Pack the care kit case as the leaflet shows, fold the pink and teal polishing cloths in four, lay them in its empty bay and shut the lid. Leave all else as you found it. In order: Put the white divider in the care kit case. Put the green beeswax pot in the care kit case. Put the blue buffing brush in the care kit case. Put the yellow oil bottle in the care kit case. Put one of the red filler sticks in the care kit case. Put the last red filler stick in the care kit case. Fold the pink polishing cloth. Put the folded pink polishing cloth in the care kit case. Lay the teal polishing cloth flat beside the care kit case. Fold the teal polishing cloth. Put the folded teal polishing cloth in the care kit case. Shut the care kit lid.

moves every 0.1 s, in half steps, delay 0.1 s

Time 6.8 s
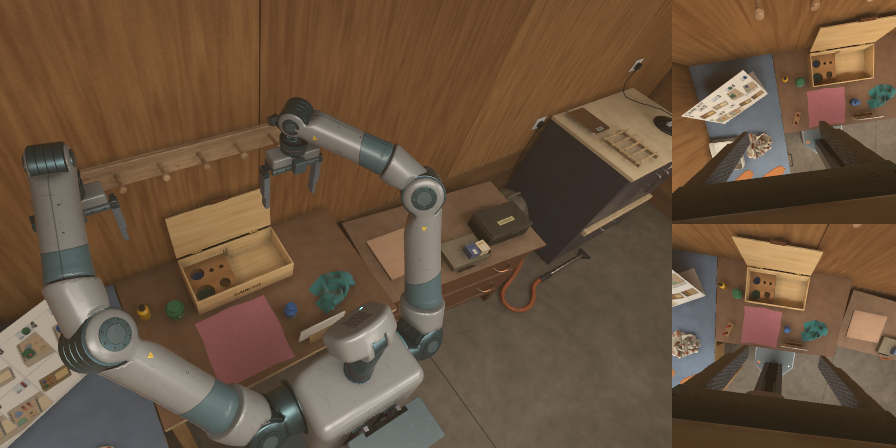C551 R502720447500600500586500551128e580676422 L391722397500600500586500551128e425692328

hold
hold
hold
hold
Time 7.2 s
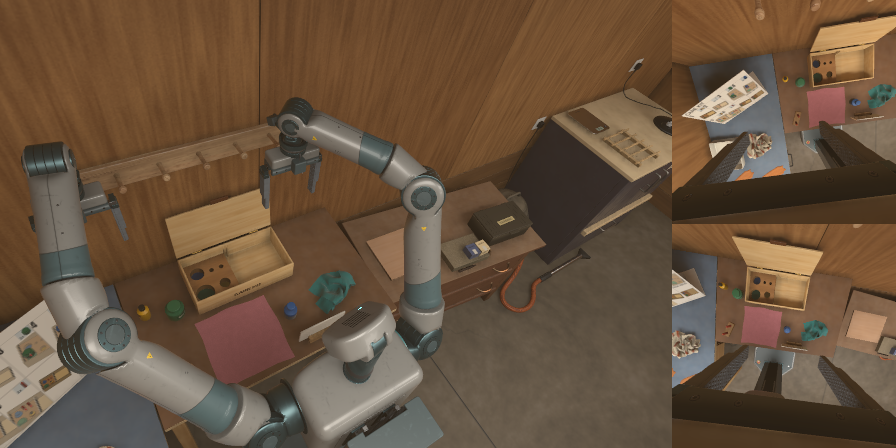C551 R502720447500600500586500551128e581676422 L392722397500600500586500551128e425692328

hold
hold
L504496495
L503494493502500501500
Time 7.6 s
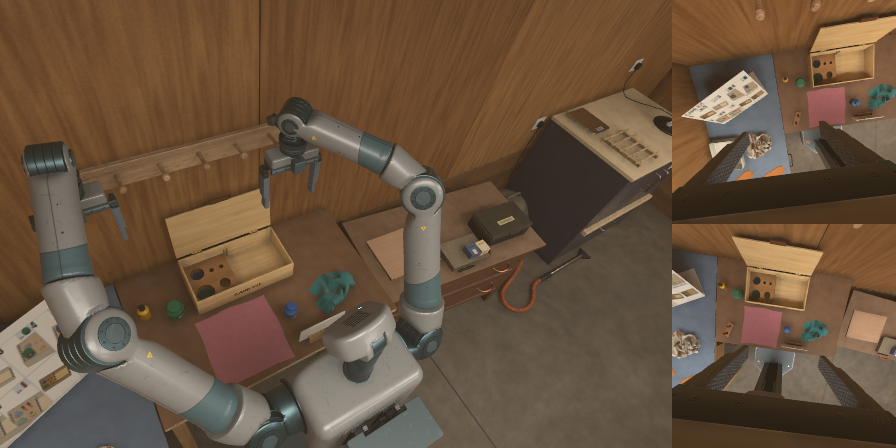C551 R502720447500600500586500551128e580676422 L391722397500600500586500551128e425692328

L500492490
L499490486504498501500
L494488482506498502500
L492488478507496503500
